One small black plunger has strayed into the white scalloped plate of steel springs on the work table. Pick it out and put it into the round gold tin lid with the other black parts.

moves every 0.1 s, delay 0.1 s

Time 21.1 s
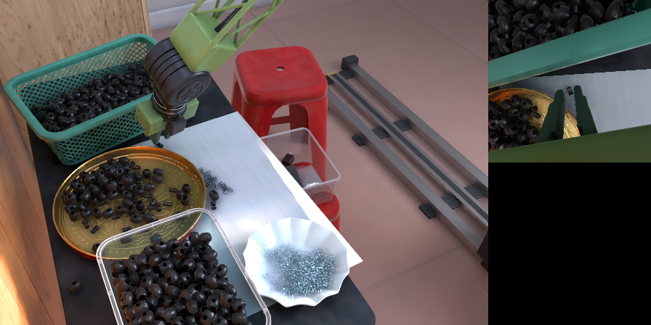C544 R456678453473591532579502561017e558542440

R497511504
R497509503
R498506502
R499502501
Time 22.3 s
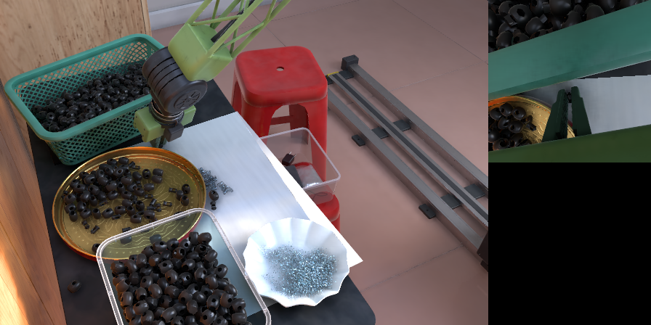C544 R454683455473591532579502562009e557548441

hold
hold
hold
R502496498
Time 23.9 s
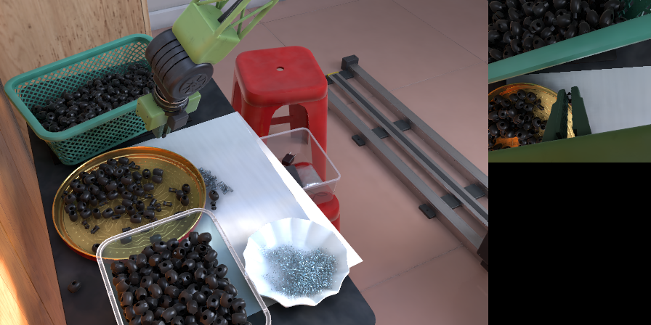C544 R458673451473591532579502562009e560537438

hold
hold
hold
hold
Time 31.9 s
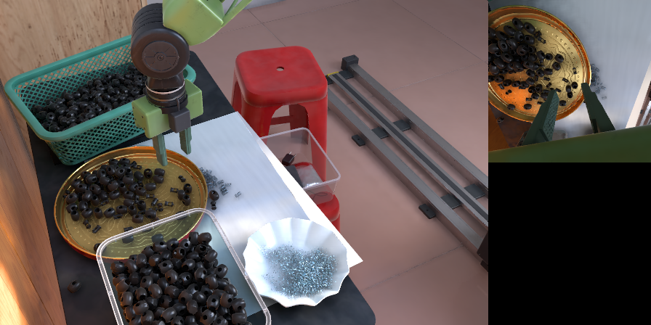C544 R470662422499600500579500561040e562531433

hold
hold
hold
hold
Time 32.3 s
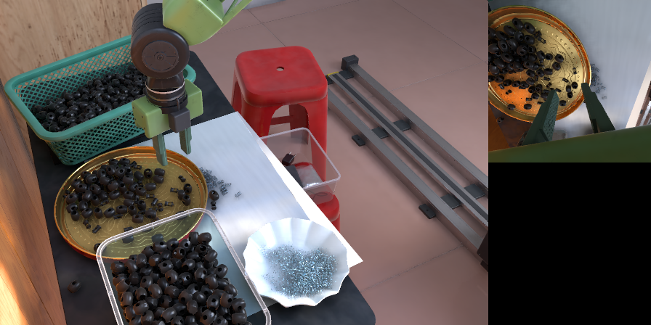C544 R470662422499600500579500561040e562531433

hold
hold
hold
hold
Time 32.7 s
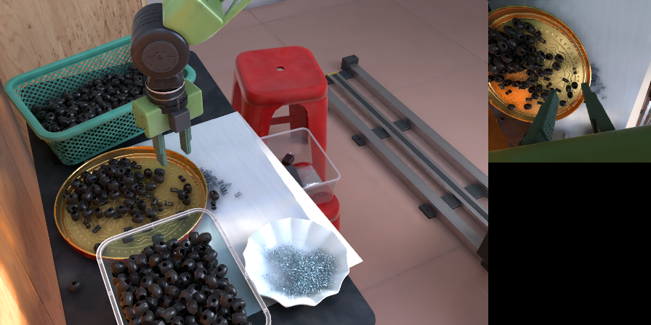C544 R470662422499600500579500561040e562531433

hold
hold
hold
hold
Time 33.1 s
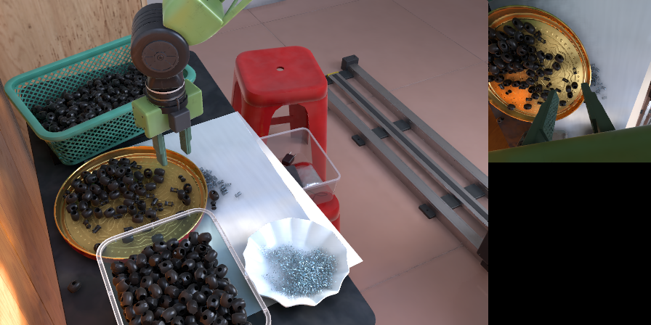C544 R470662422499600500579500561040e562531433

done
